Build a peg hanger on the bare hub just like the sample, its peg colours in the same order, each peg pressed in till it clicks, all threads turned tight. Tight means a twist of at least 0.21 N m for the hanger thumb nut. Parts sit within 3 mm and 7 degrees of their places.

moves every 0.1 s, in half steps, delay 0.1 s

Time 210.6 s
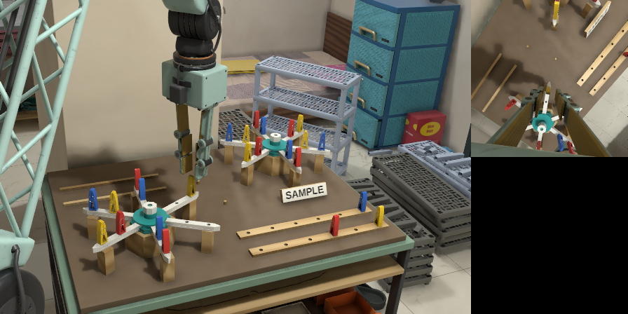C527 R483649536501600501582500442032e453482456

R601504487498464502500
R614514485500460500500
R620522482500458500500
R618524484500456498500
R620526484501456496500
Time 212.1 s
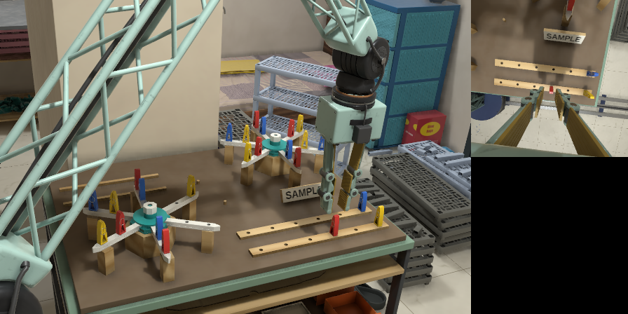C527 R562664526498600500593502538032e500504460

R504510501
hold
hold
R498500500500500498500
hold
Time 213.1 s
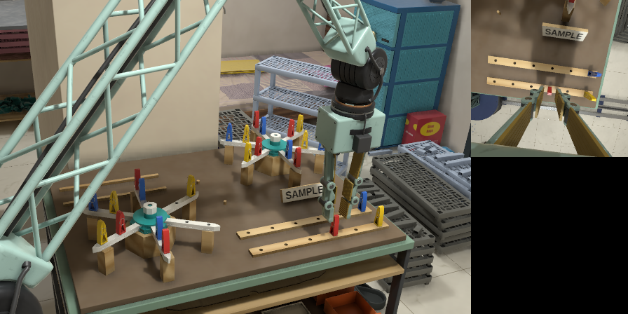C527 R563672526500600500592500539032e503508463

R500538500
R500524500
R500512500
R500508500500500500468
hold
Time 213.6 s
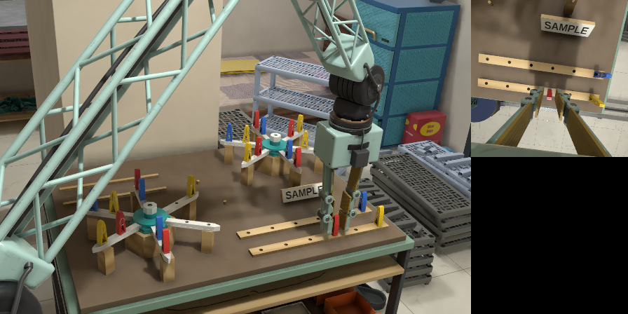C527 R563678526500600500592500539032e505511465

hold
hold
hold
hold
hold
R500496500
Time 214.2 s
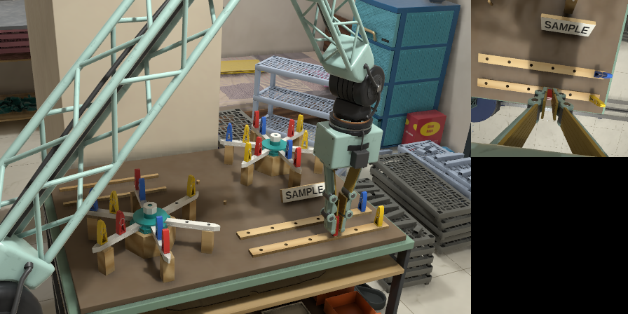C527 R563678526500600500592500539011e505511465

R498490500
R494478501500502500500
R484468502500506500500
R455462501500514500500
R427462501498524500500
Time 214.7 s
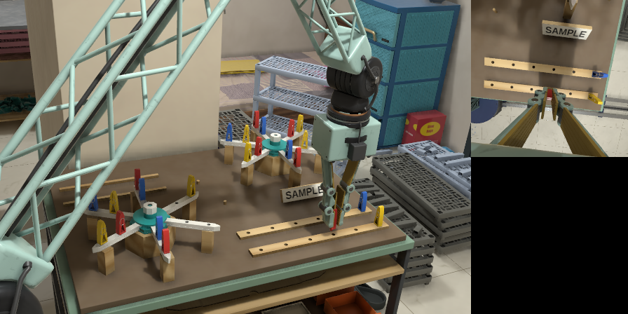C527 R561673526500600501593500536011e502508463

R403462501498532500500
R388464503498536502500
R382464504499538504500
R382464504499540504500
R382464502497540506500
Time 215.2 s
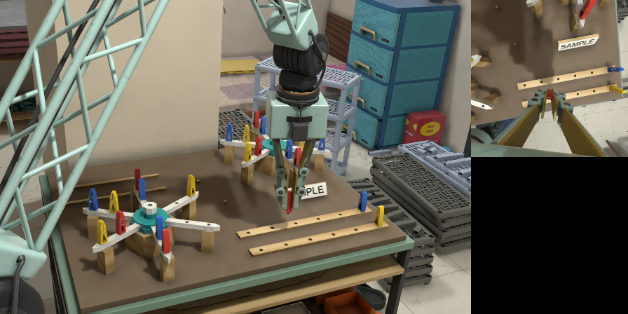C527 R532663526502600501600498504011e484495460

R380464502497540506500
R380464504499540506500
R382464504499540506500
R382466502499540506500
R380470502499538506500
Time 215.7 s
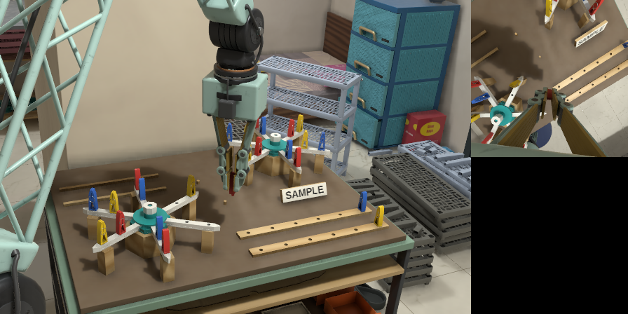C527 R500653527502600500594498466011e463484454

R382476502499538506500
R392492504499536506500
R420520504499526506500
R453544503499516506500
R480548501
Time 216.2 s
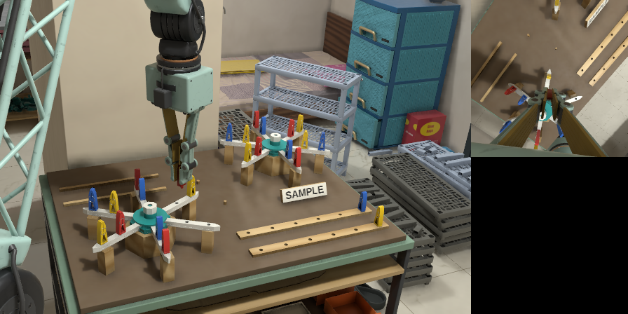C527 R473652527502600500580498439011e447479452

R494538501
R502522500
R502512500
R500504500
hold
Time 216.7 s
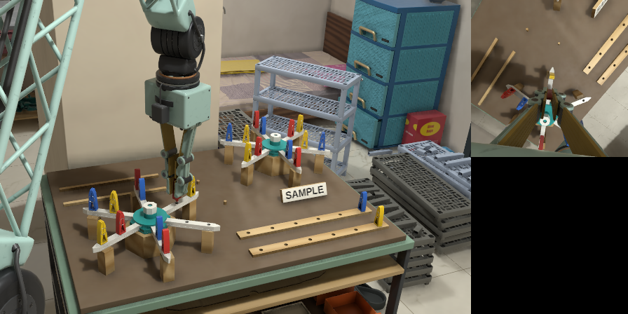C527 R472659527500600500578500438011e449482458

hold
hold
R500502500
R500506500500502500500
R500510500
R500512500
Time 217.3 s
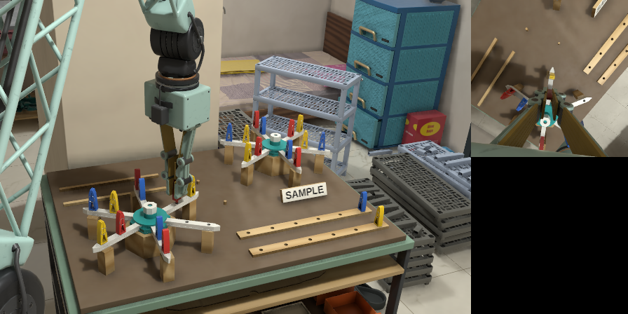C527 R472660527500600500578500437011e449483458

R500510500
R500510500
R500510500
R500510500
R500510500
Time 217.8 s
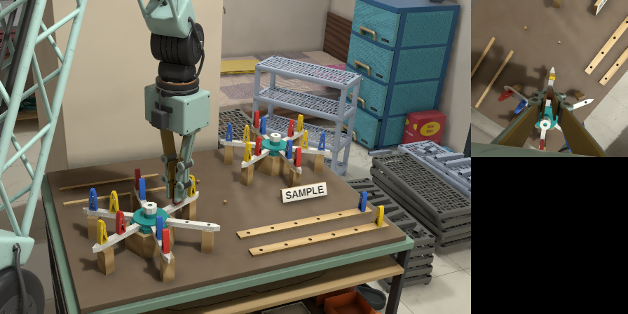C527 R472662527500600500578500437011e450484460

hold
hold
R500500500
hold
hold
hold
R500500500500500500521
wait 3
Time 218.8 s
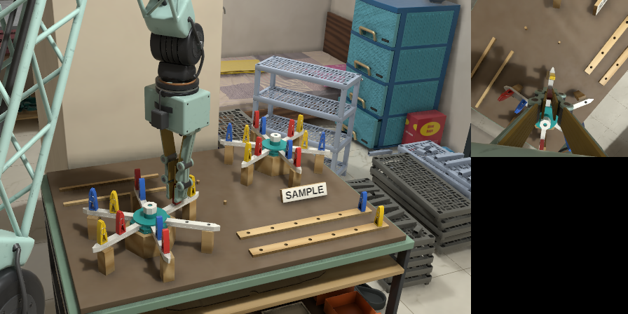C527 R472662527500600500578500437019e450484460

hold
hold
R500496500
R500482500
R502462500
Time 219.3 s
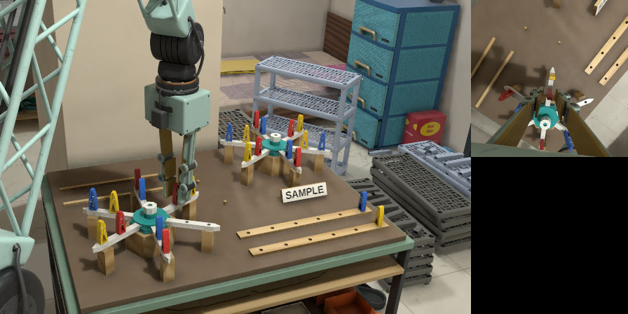C527 R472662527500600500578500437032e450484460

R504438501500498500500
R521432505500494500500
R555454513500486500500
R588484520500476500500
R609504527498470500500
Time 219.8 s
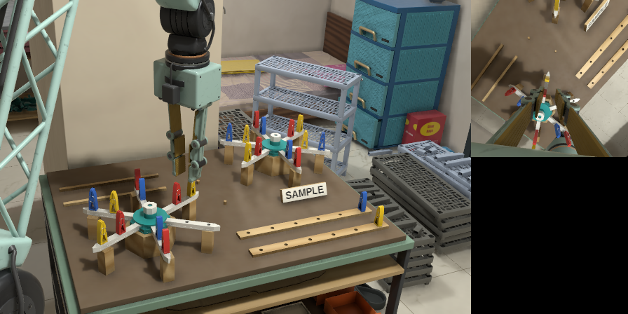C527 R480648529500600501583500444032e449479451

R619510527498468500500
R623516529500468498500
R623518527503468496500
R623520527501468496500
R623522527501468496500
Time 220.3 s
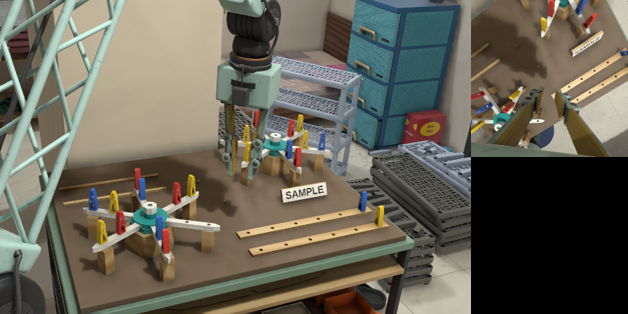C527 R511651537498600500596502471032e467488459

R621522527503468494500
R621520527503468494500
R621520527503468494500
R623522527501468494500
R623522527503468494500
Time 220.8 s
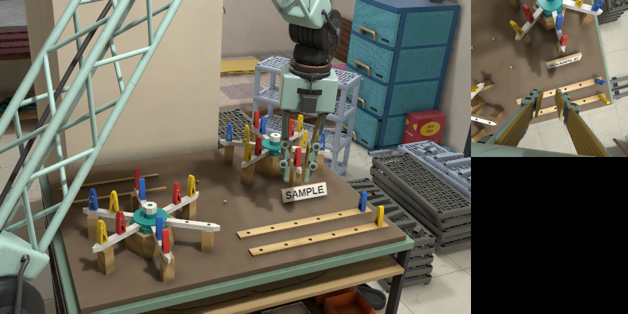C527 R544656544498600499600502501032e486501467

R621524529503468496500
R622522525503468496500
R615522526503470494500
R602520522503474494500
R580522518503480494500
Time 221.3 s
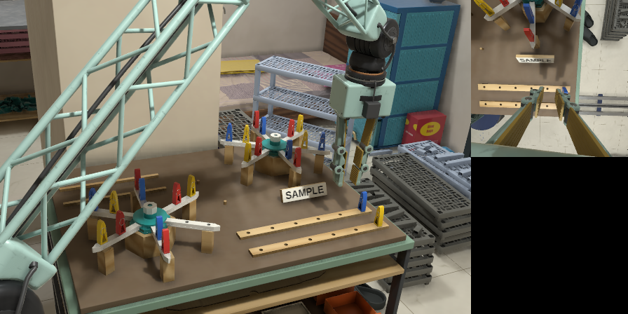C527 R577661552498600499595502532032e509523475

R553522512503486494500
R529520507503492494500
R514516502
R504510501
R500504500
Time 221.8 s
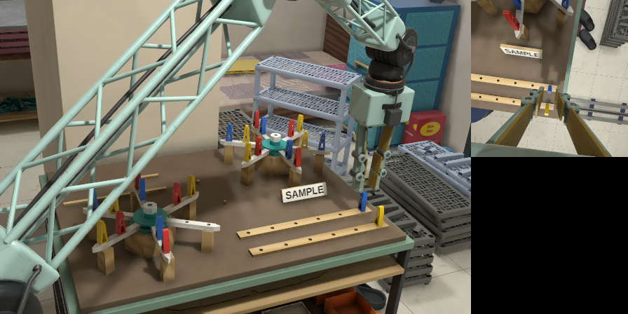C527 R585665554499600500592501539032e513529477

hold
hold
hold
R500514500
R500530500
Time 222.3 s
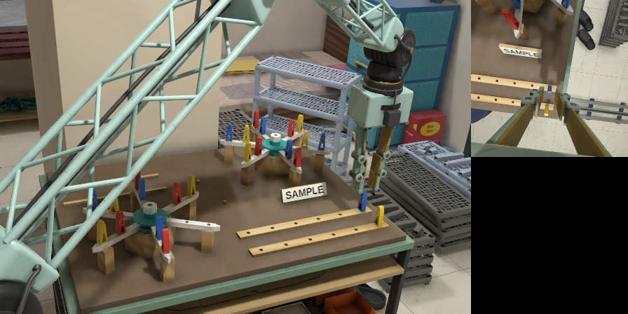C527 R585666554500600500592500539032e513528476

R500546500
R500548500
R500540500500500500500
R500524500
R500510500
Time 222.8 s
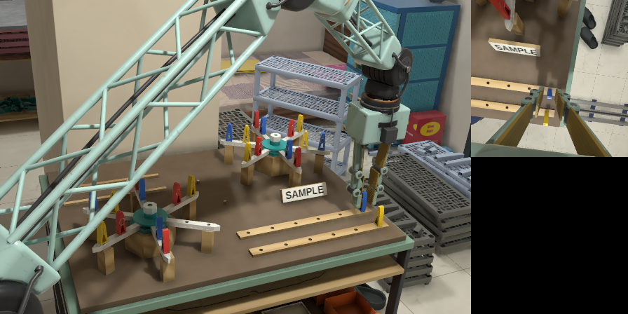C527 R585677554500600500592500539032e516533479

R500508500500500500468
hold
hold
hold
hold
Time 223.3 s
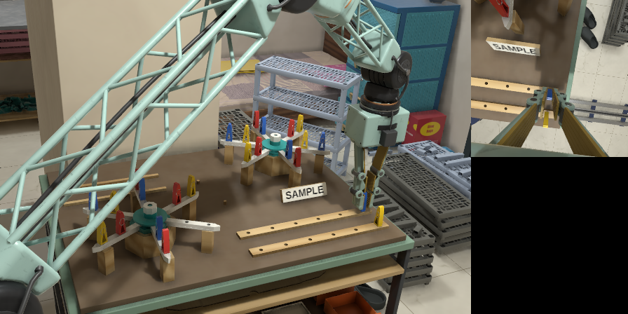C527 R585678554500600500592500539011e516534479

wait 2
R500496500
R500490500
R494478497500498500500
R483468491500494500500
R455466479500486500500
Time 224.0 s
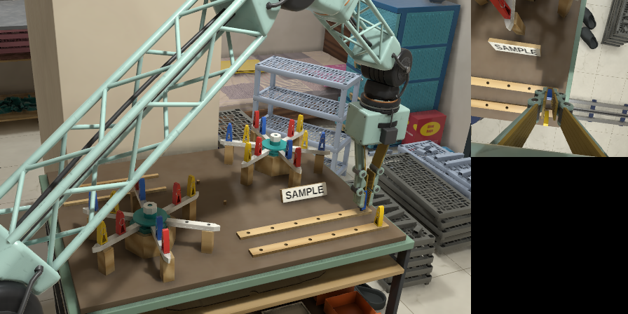C527 R585676554500600500592500539011e515532479

R427470464500478500500
R404476453498470500500
R393476447498466502500
R387478446495466503500
R387478444495466505500
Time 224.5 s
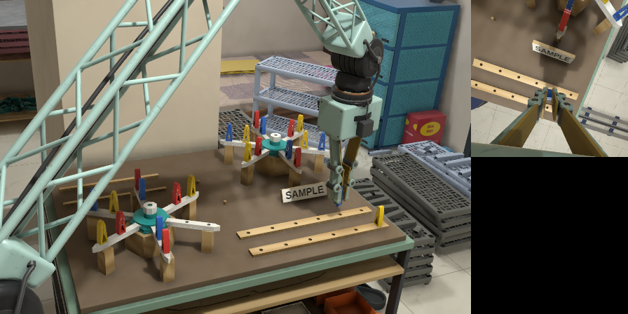C527 R564668544502600502581497559011e501513471

R387480446495464505500
R389480444495464505500
R389480444495466505500
R389480444495466505500
R389480446495466505500
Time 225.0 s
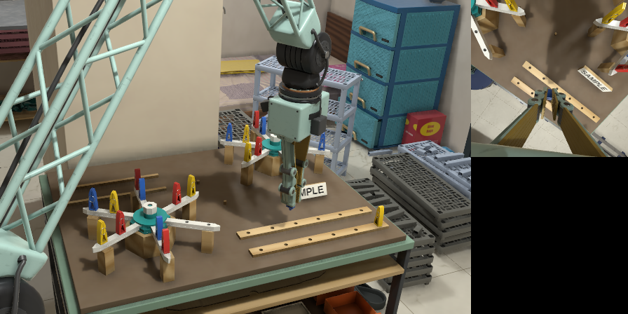C527 R534663528502600501557498582011e483495460

R389480444495464503500
R387478444497464506500
R391478447497466506500
R402482452495470505500
R419490461495474505500
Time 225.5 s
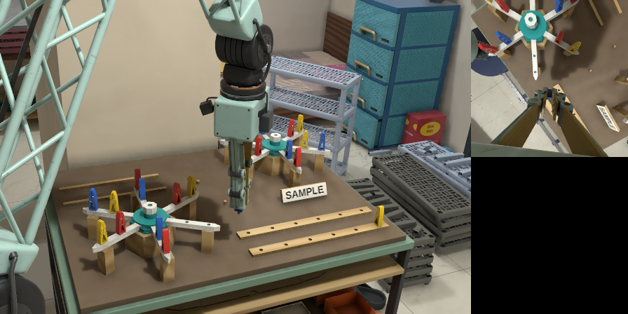C527 R504657513502600502528498596011e464481448

R447504474495484505500
R472518488497492506500
R490520496
R498512500
R500504500
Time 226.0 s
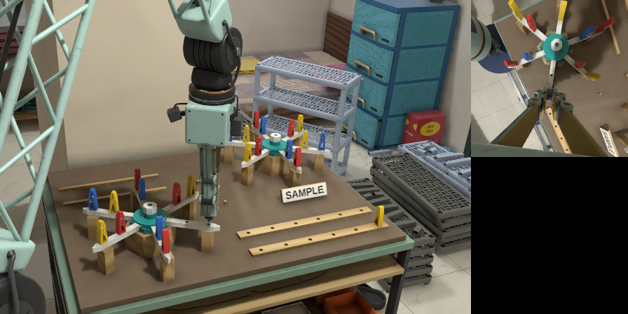C527 R491659507500600500514500599011e458478446

hold
hold
hold
R500502500
R500506500
R500510500
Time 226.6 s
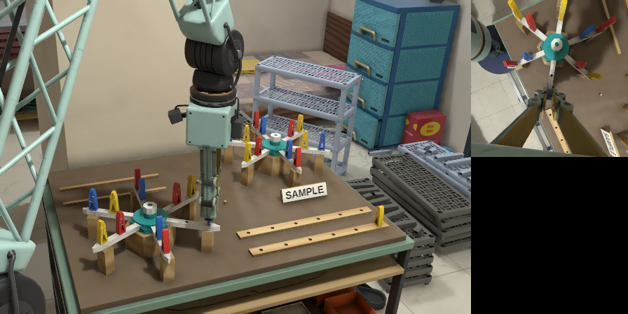C527 R491660507500600500514500599011e459479446

R500512500
R502510500
R502510500
R500510500
R500510500
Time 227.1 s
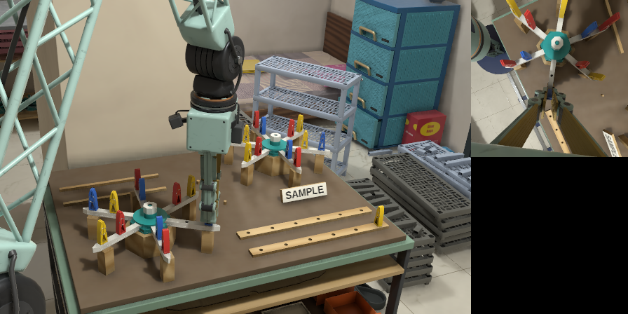C527 R491662507499600500514500599011e460480448

R500500500
hold
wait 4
R500500498
R501500496500502500500
R499500496500504500500
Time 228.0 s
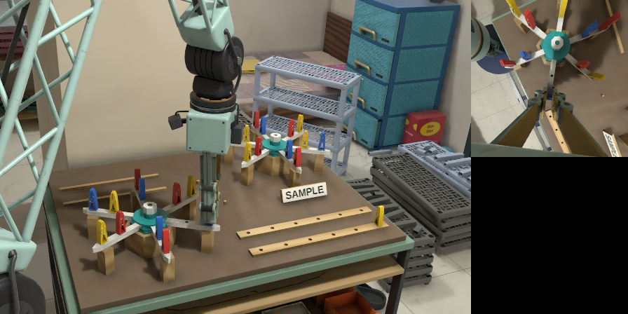C527 R491662507500600500514500599011e460480448

R499500494
R499500496498502500500
R500500498498502500521
hold
hold
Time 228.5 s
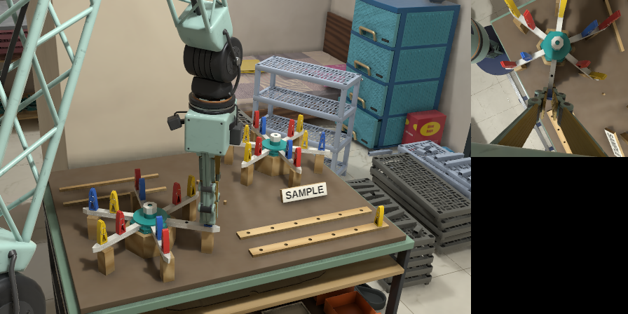C527 R491662506500600500517500599011e460480448

hold
R500498500
R500480500
R502460500
R506440501
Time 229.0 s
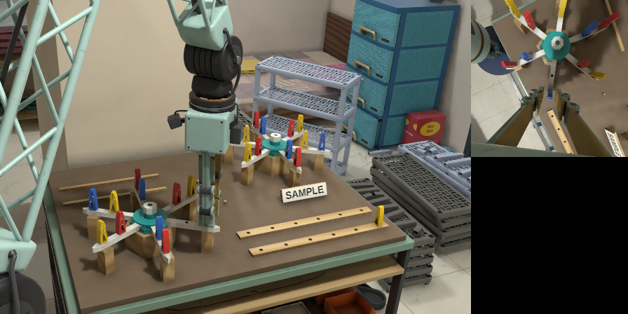C527 R491661506500600500517500599032e459479447

R517434507500504500500
R550454516500516500500
R585486527500524502500
R608512535500530502500
R616516536500532500500
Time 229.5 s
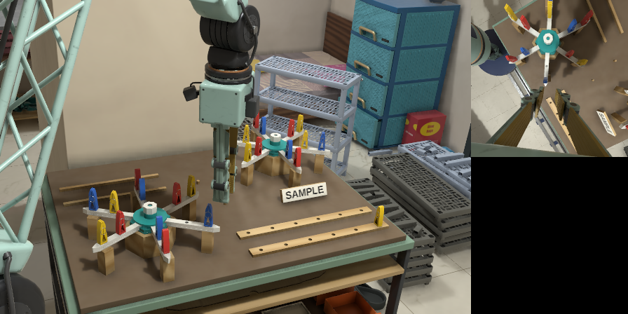C527 R501649509500600500527500596032e460477441

R618520536500534498500
R620522537501534496500
R620522537501534496500
R620520537501534496500
R622522537501534494500
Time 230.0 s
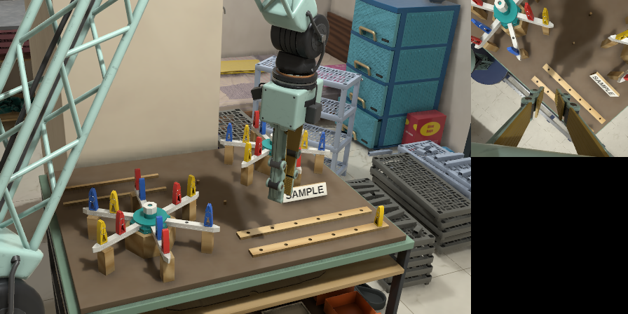C527 R536653520497600499558502582032e485492454

R622522537501534494500
R620522537501534494500
R620522537503534494500
R619522539503534494500
R618522536503532494500
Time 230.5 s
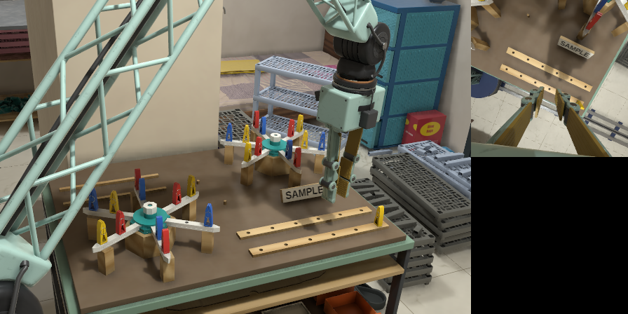C527 R565658529498600499579503562032e500505461

R604522532501528494500
R587522526503524494500
R560522519503518494500
R537520512503510494500
R515516506503504494500
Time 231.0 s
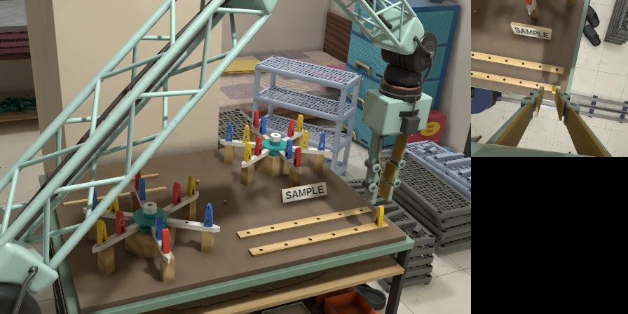C527 R591664537498600499592502540032e517523468

R504512501
R500506500
hold
hold
hold
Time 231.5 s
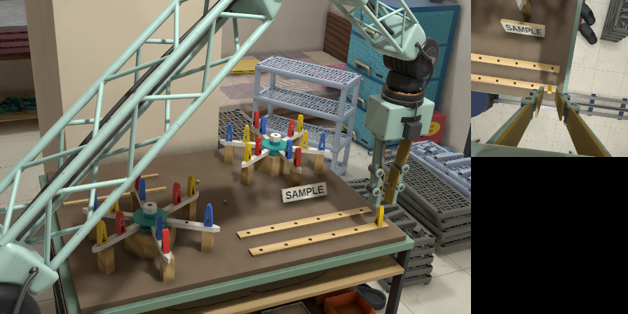C527 R592666538500600500592500539032e517523467

R500514500
R500530500
R502544500
R500546500
R500538500
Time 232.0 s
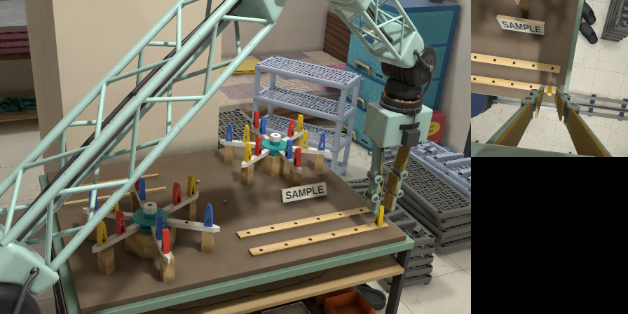C527 R592671538500600500592500539032e518526469

R500524500
R500512500
R500508500500500500468
hold
hold
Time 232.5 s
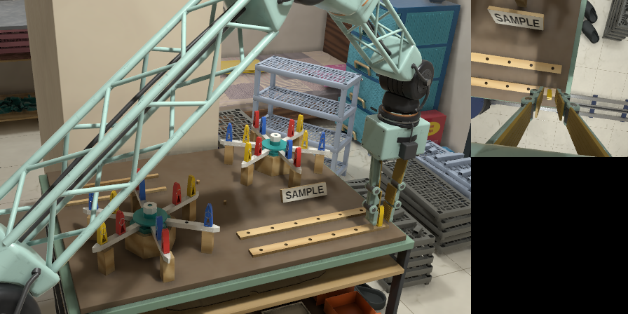C527 R592678538500600500592500539032e520529470

hold
hold
hold
hold
R500496500
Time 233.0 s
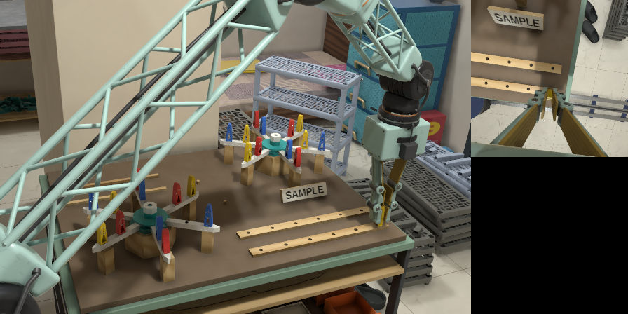C527 R592678538500600500592500539011e520529470

R498490500
R494480499
R486472496500498500500
R463464490500490500500
R438462484500484500500
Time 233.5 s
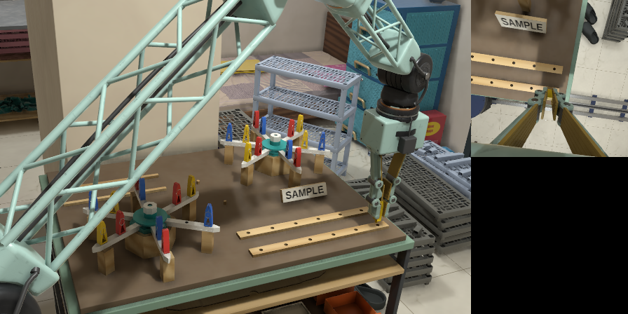C527 R590673537500600500591500541011e518526469

R412462478498478500500
R395466474498474502500
R387468470497472504500
R389466471497472504500
R391466473495472505500
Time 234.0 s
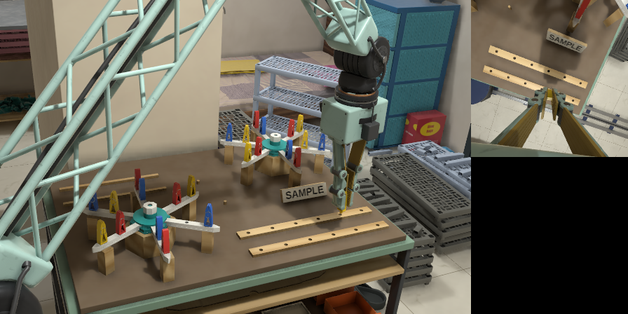C527 R564664530502600502580497560011e501507463

R389466471495472505500
R389468471495472505500
R389466473497472506500
R391468473497472506500
R391466473497472506500
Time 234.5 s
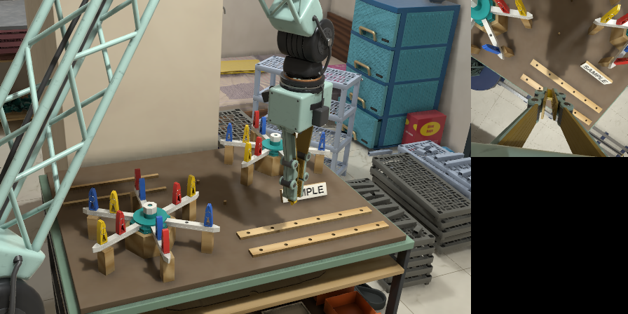C527 R534655523502600501561498579011e482491454

R391466473497472506500
R391468471497472504500
R389470471497470504500
R387470472497470506500
R387478472495472505500
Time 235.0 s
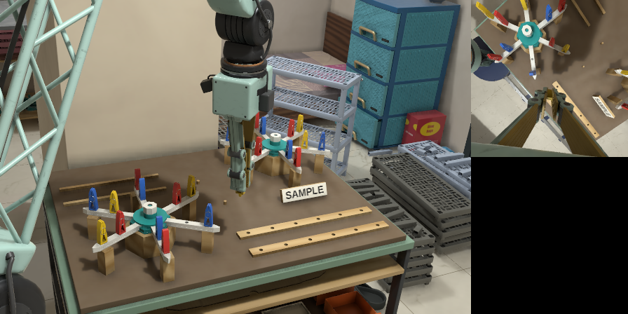C527 R504646514503600501537498593011e462478443

R391488473497474506500
R408508478497476506500
R430526483497482506500
R463552492497490506500
R488566498
